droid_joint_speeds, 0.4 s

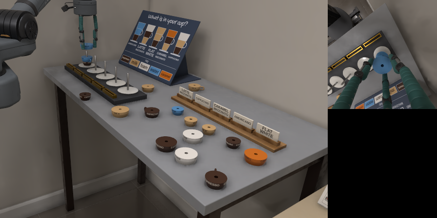R joints -31 -10 51 47 -29 97 2, 555 404 122, 0 1 -100, -17 99 1, 56. Torso joints 739. Base. Camera -18 -987 444, 55 74 -39, 81 -58 5

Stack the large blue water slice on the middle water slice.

[0.01, -0.02, 0.00, 0.07, 0.04, -0.08, 0.05, 0.64, 0.000, 0.000, 0.000, 0.000]
